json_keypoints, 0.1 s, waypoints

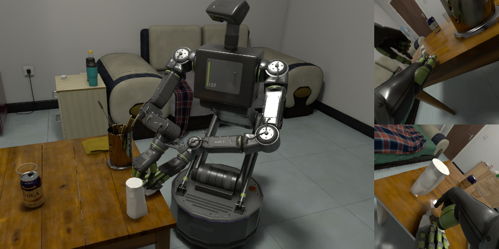R 594 -126 614, 9 -5 -100, 88 -47 10, 12, tips 15 28 124, 15 66 126, 7 43 74, -10 40 66, -22 40 59. L 465 -117 525, 25 -15 -96, -83 48 -29, 30, tips 55 -104 74, 26 -143 97, 5 -155 101, -18 -145 97, -40 -123 85. Camera 1427 360 1323, -84 -33 -43, -39 92 5
{"right": {"points": [583.4, -120.0, 733.3, 579.8, -118.5, 612.3, 607.6, -133.3, 615.5], "thumb": [15.4, 27.8, 124.1], "index": [15.1, 65.9, 125.8], "middle": [6.6, 43.1, 74.3], "ring": [-9.9, 40.1, 66.1], "little": [-21.8, 39.5, 59.4]}, "left": {"points": [434.9, -98.8, 639.8, 444.3, -105.4, 517.8, 485.4, -129.1, 532.3], "thumb": [55.1, -104.0, 73.9], "index": [26.2, -142.8, 96.6], "middle": [4.6, -154.6, 100.8], "ring": [-17.9, -145.2, 97.4], "little": [-39.9, -123.0, 84.9]}}

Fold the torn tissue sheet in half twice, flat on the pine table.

{"right": {"points": [582.6, -120.0, 732.9, 580.1, -119.1, 611.9, 608.4, -133.8, 615.4], "thumb": [15.5, 28.1, 124.6], "index": [15.0, 65.7, 125.8], "middle": [6.6, 43.1, 74.4], "ring": [-9.9, 40.2, 65.8], "little": [-21.3, 39.6, 58.9]}, "left": {"points": [436.4, -99.1, 635.8, 449.6, -107.6, 515.5, 478.4, -124.3, 524.9], "index": [26.9, -142.9, 96.7], "middle": [4.6, -146.4, 109.7], "ring": [-17.9, -145.1, 97.6], "little": [-39.9, -123.0, 84.8]}}
